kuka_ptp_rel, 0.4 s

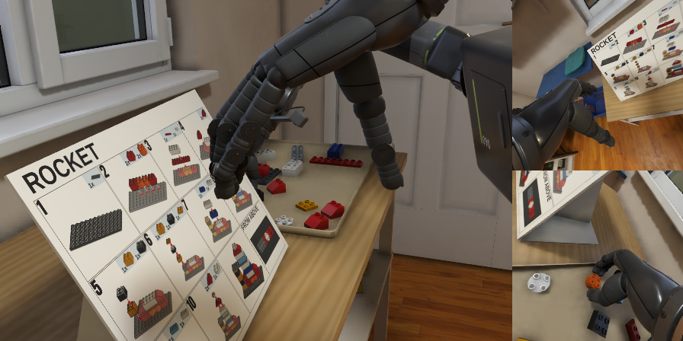R joints -53 139 51 111 73 -32 43, 538 -122 28, 0 0 -100, 79 62 0, 37, tips 15 20 125, 23 71 126, 6 72 125, -10 40 66, -21 39 59. L joints 122 90 -64 115 93 -97 26, 399 423 278, 0 0 -100, -100 0 0, 96, tips 15 12 123, 21 -106 124, 4 -106 125, -13 -107 122, -28 -104 102. Torso joints 139. Base. Camera 400 788 406, 10 -94 -32, -99 -10 -3

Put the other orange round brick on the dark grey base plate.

R: PTP_REL {A1 -0.36, A2 0.26, A3 0.01, A4 -0.25, A5 -0.41, A6 0.15, A7 0.33}
R: GRIP(22.9)
R: SET_thumb({thumb_x -0.4, thumb_y 3.4, thumb_z 0.0})
R: SET_index({index_x 0.0, index_y -5.7, index_z 0.0})
R: SET_middle({middle_x 0.0, middle_y -6.2, middle_z 0.0})
